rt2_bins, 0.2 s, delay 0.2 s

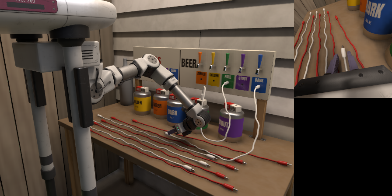R 706 -61 33, 8 82 -56, 99 -10 0, 27. Base. Camera -215 -724 539, 71 65 -27, 67 -74 -1

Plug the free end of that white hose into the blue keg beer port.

0 128 132 123 128 128 128 193 128 128 128
